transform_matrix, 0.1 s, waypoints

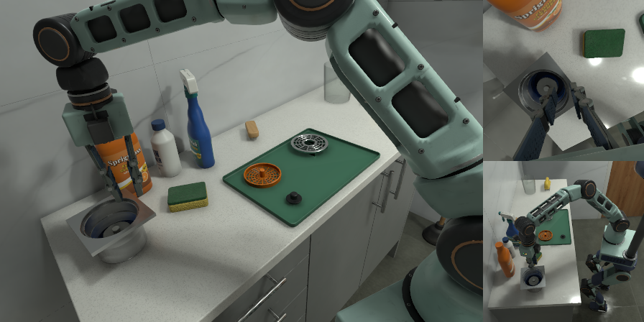R 442 415 133, 0 0 -100, 0 -100 0, 27. Base. Camera -78 347 474, 79 -28 -55, -38 -92 -9
matrix: 1.000 0.001 -0.001 0.442 0.001 -1.000 0.005 0.415 -0.001 -0.005 -1.000 0.133; gripper: 0.027
base: 0.000 0.000 0.000

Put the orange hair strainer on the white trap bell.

matrix: 1.000 0.000 0.000 0.458 0.000 -1.000 0.001 0.321 0.000 -0.001 -1.000 0.124
